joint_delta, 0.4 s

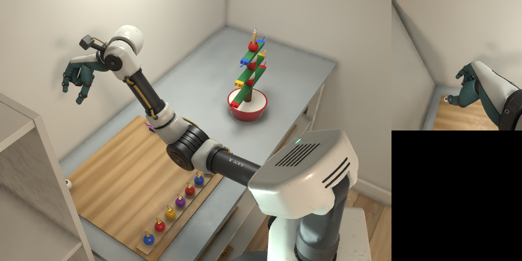R joints 74 31 81 31 -100 44, 651 -413 382, 35 47 -81, 82 -58 1, 34, tips 15 13 124, 15 80 126, 6 44 74, -10 40 66, -21 39 59. Torso joints 247. Base. Camera 172 363 1074, 13 -70 -70, -98 -17 0

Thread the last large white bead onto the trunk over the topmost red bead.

R402485503485602517501t500499500i500500500m500500500r500500499l501500500 B500500500
